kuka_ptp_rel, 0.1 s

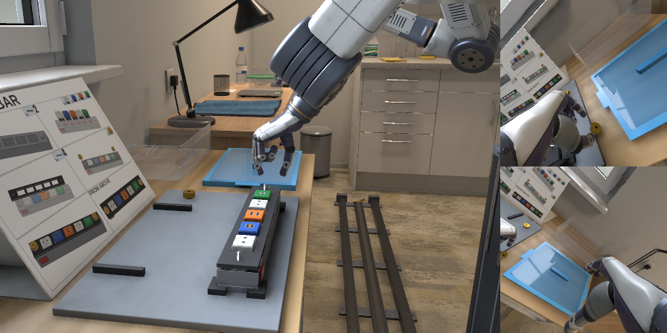R joints -35 23 39 135 46 -75 -8, 309 -410 236, 0 0 -100, 100 0 0, 96, tips 15 -12 123, 21 106 124, 4 106 125, -13 107 122, -28 104 102. L joints 38 -7 -100 80 2 -86 99, 362 -164 66, 0 0 -100, -100 1 0, 21, tips 15 -21 124, 15 -71 126, 6 -43 74, -10 -40 66, -22 -39 59. Torso joints 848. Base. Camera 275 823 368, 13 -95 -28, -99 -14 0

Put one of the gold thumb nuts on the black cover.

R: PTP_REL {A1 0.06, A2 0.04, A3 -0.05, A4 -0.05, A5 -0.03, A6 -0.03, A7 0.03}
L: PTP_REL {A1 -1.74, A2 -0.05, A3 1.12, A4 -1.67, A5 -1.85, A6 1.42, A7 -0.88}
L: GRIP(20.9)
